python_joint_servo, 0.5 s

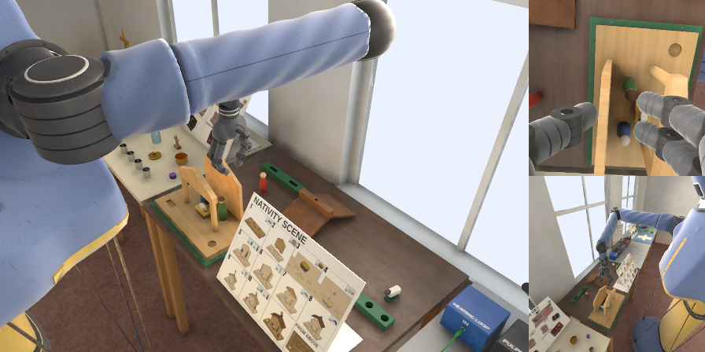R joints 94 24 -113 115 -68 -5 12, 621 -34 256, -1 2 -100, -97 23 2, 35, tips 0 -29 177, 15 28 178, -15 28 179. Torso joints 923. Base. Camera -199 -813 1048, 63 49 -60, 61 -79 -1
arm.servo_j([1.639, 0.427, -1.967, 2.005, -1.192, -0.086, 0.214])
arm.gripper.move(0.035)
arm.move_thumb(0.000, -0.029, 0.177)
arm.move_index(0.015, 0.028, 0.178)
arm.move_middle(-0.015, 0.028, 0.179)
torso.move(0.923)
base.move(0.000, 0.000, 0.000)

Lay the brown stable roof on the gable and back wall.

arm.servo_j([1.632, 0.535, -2.028, 1.868, -1.138, -0.067, -0.021])
arm.gripper.move(0.038)
arm.move_thumb(0.000, -0.031, 0.177)
arm.move_index(0.015, 0.029, 0.178)
arm.move_middle(-0.015, 0.030, 0.179)
torso.move(0.918)
